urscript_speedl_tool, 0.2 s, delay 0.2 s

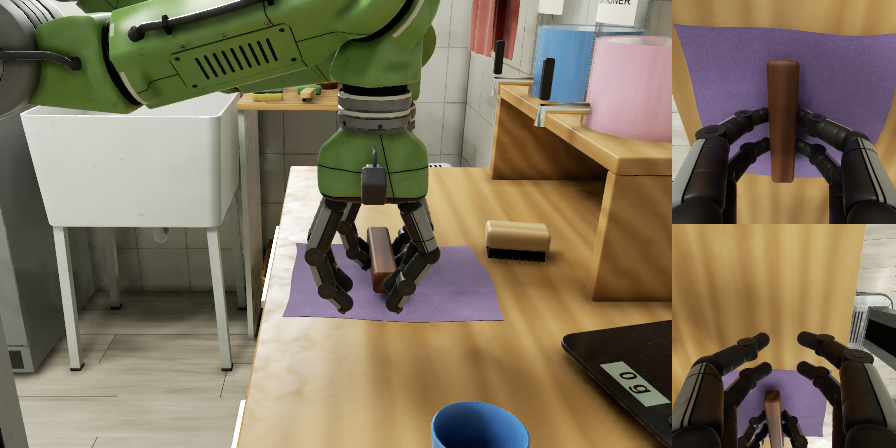R 33 260 501, 0 100 -1, -100 0 2, 28, tips 18 -22 146, 18 22 147, -18 22 147, -18 -22 147. L 59 303 676, 0 100 0, 100 0 -1, 22, tips 18 18 146, 18 -21 146, -18 -20 146, -18 18 146. Base. Camera 338, 0 37 93, 100 -1 0

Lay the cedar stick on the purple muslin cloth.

speedl(in_tool([0.000, 0.000, 0.000, 0.00, 0.00, 0.00]), a=5) # right
rq_move(199) # right
set_thumb([0.000, 0.000, 0.000]) # right
set_index([0.000, 0.000, 0.000]) # right
set_middle([0.000, 0.000, 0.000]) # right
set_ring([0.000, 0.000, 0.000]) # right
speedl(in_tool([0.000, 0.000, 0.014, 0.00, 0.00, 0.00]), a=5) # left
rq_move(202) # left
set_thumb([0.000, 0.008, 0.001]) # left
set_index([0.000, -0.009, 0.001]) # left
set_middle([0.000, -0.009, 0.001]) # left
set_ring([0.000, 0.007, 0.001]) # left
set_base([0.000, 0.000, 0.00])
